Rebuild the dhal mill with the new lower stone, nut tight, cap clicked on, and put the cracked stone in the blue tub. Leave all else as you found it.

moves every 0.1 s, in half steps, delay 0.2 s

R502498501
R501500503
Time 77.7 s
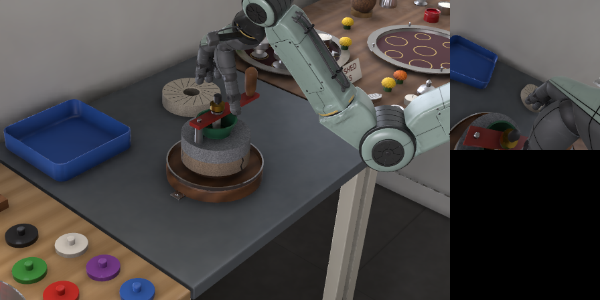C533 R505666560500600500452500588115t519487648i527625649m505626650r484626645e583670528

Ri501500500m501500500r500488501
Ri502500500m502500500r500451492
Ri503500500m502500500r502430465
Rm502500500r503440438
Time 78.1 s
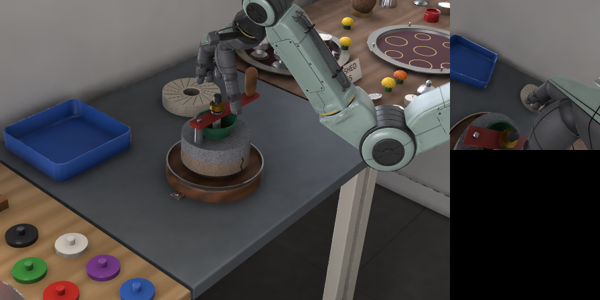C533 R505666560500600500452500588115t519487648i528625649m506626650r484608646e583670528

Rr504471444
hold
Rr500500491
Rr500500498
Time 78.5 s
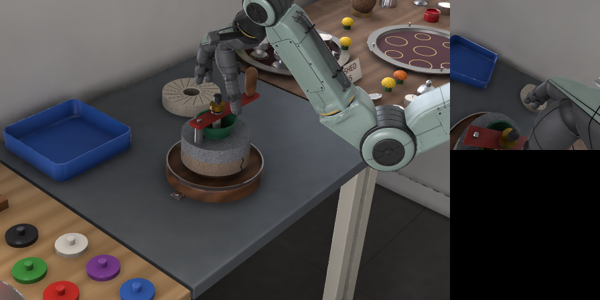C533 R505666560500600500452500588115t519487647i530625649m508626650r487548582e583670528

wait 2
Re504496500
Re509494500
R500502500e512492499
Re512492499
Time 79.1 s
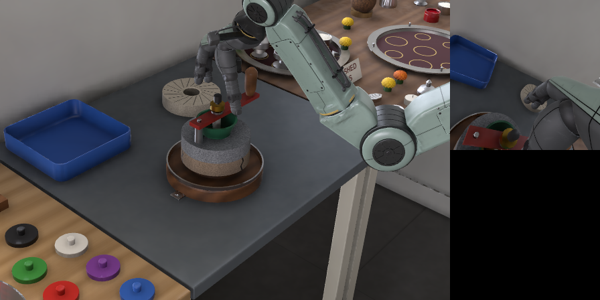C533 R505666560500600500452500588115t519487647i530625649m508626650r487548580e584669528

Re514490498
Re514486498
Re517484497
Re519484498
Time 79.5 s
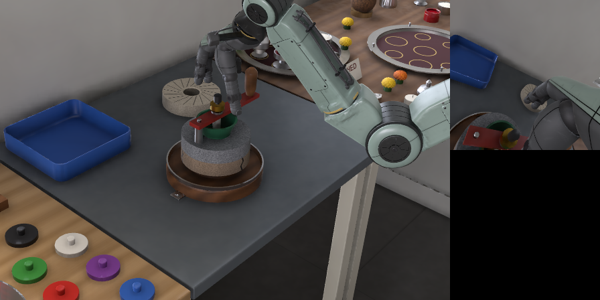C533 R505666560500600500452500588115t519487647i530625649m508626650r487548580e586666528

Re519482498
Re519480498
Re519480498
Re519480498
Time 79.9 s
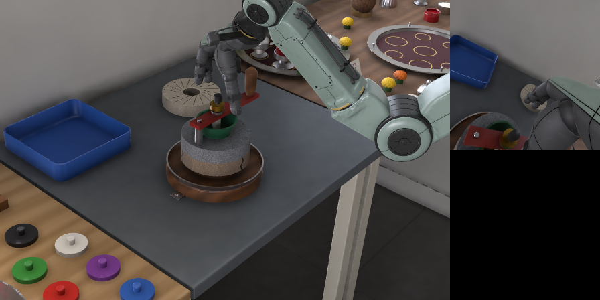C533 R505666560501600500452500588115t519487647i530625649m508626650r487548580e590662527

Re519478498
Re519476498
Re519476498
Re517476497
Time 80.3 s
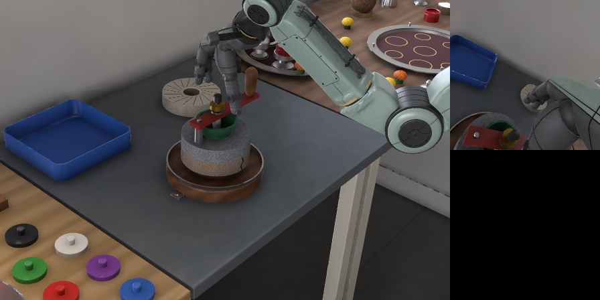C533 R505666560501600500452500588115t519487647i530625649m508626650r487548580e594657527

Re517476497
Re517476497
Re516474499
Re514478498
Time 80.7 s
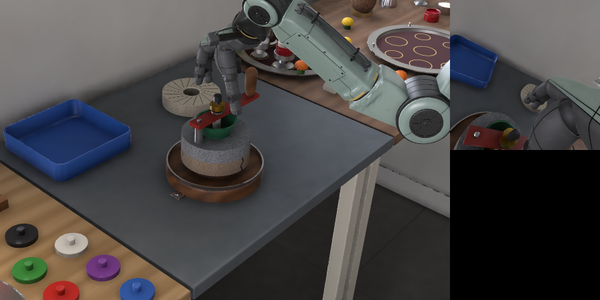C533 R505666560500600500452500588115t519487647i530625649m508626650r487548580e597651526

R502498501e510482498
Re507486499
R500498500e507488499
Re504492500
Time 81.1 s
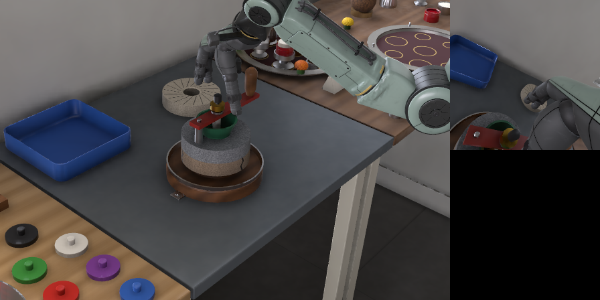C533 R505666560500600500452500588115t519487647i530625649m508626650r487548580e600647526

hold
hold
hold
R501498503
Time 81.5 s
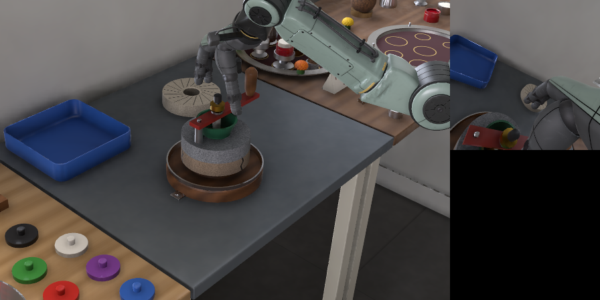C533 R505666560500600500452500588115t519487647i530625649m508626650r487548580e600646526

hold
B500500501
B500500502
R501498503 B500500503
R502498505 B500500504
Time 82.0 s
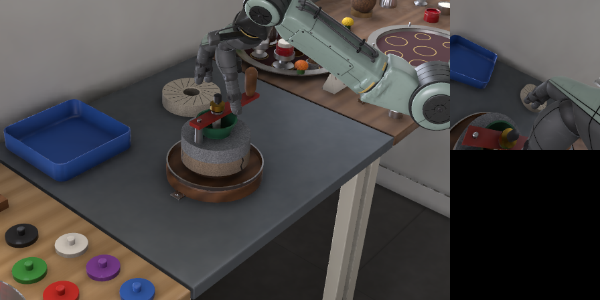C533 R505666560500600500452500588115t519487647i530625649m508626650r487548580e600646526

R502500505500502500500 B500500504
R502500505 B500500504
R503498508 B500500505
R504498511500502500500 B500500506
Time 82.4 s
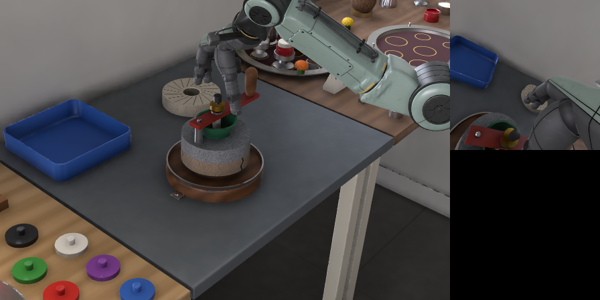C533 R505666559500600500452500588115t519487647i530625649m508626650r487548580e600646526

R506500512 B500500506
R506500512500502500500 B500500506
R506500514500502500500 B500500507
R506500516500504500500 B500500508
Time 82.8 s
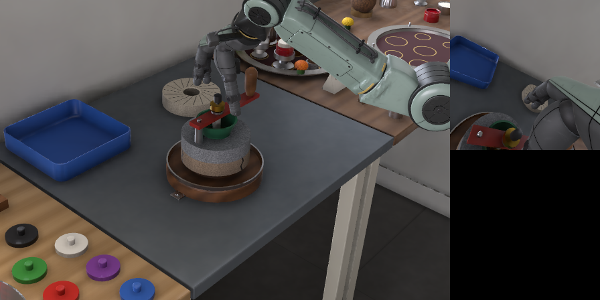C533 R505666559500600500452500587115t519487647i530625649m508626650r487548580e600646525

R506500516 B500500509
R507500517500502500500 B500500509
R508500520500504500500 B500500509
R507498521500504500500 B500500510
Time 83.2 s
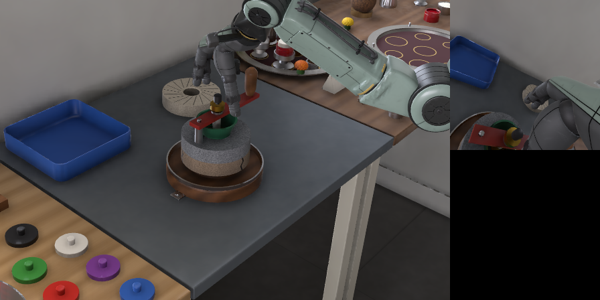C533 R504666558500600500451500587115t519487647i530625649m508626650r487548580e600646525

R509498522500504500500 B500500511
R509500522500504500500 B500500511
R508500524500504500500 B500500512
R509500527500504500500 B500500512
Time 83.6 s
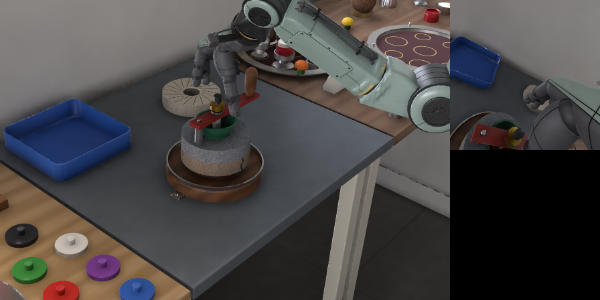C533 R504666557500600500451501587115t519487647i530625649m508626650r487548580e600647525

R511500528500504500500 B500500513
R510500529500506500500 B500500513
R510500529 B500500514
R512500530502504501500 B500500514
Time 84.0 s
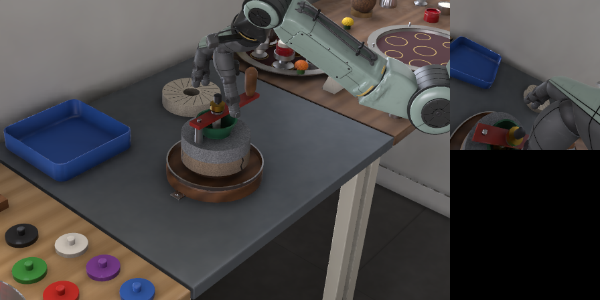C533 R504666557500600499451501587115t519487647i530625649m508626650r487548580e599647524

R512500530502506501500 B500500515
R513500533500506500500 B500500516
R512500535501506498500 B500500516
R512500535501506498500 B500500516
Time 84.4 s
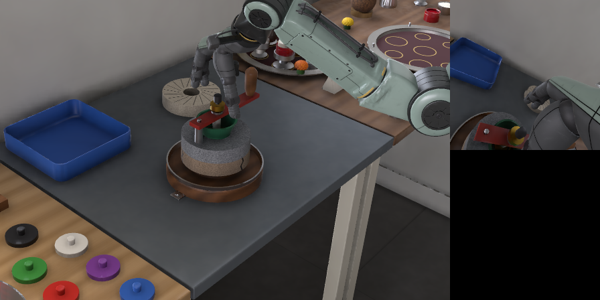C533 R504666556500600500450500587115t519487647i530625649m508626650r487548580e599647523

R513498537500508500500 B500500517
R514500540500508500500 B500500517
R515500538500506500500 B500500517
R514500540500506500500 B500500518
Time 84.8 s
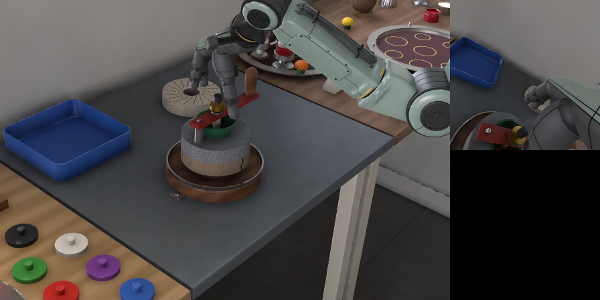C533 R504666556500600500450500587115t519487647i530625649m508626650r487548580e599647523

R514500540500506500500 B500500519
R516498541500508500500 B500500519
R515498543500508500500 B500500519
R516500545500508500500 B500500519
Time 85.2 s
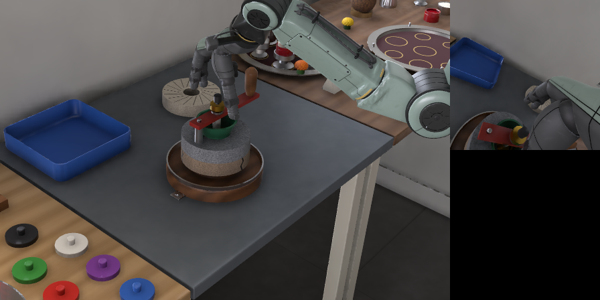C533 R503666555500600500450501586115t519487647i530625649m508626650r487548580e598648522

R516500545500508500500 B500500520
R516500545502508501500 B500500521
R516500545502508501500 B500500521
R518500546501508498500 B500500521
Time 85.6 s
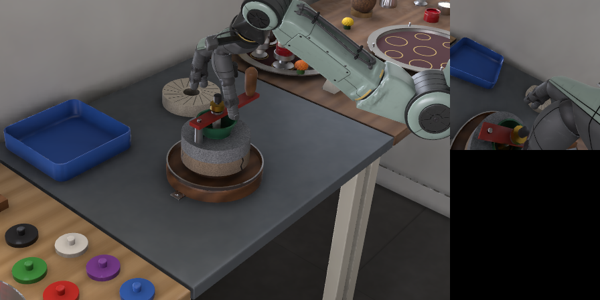C533 R503666555500600499450501587115t519487647i530625649m508626650r487548580e598648521

R518500549501508498500 B500500521
R518500551500508500500 B500500522
R518500551500508500500 B500500522
R518498549500508500500 B500500522
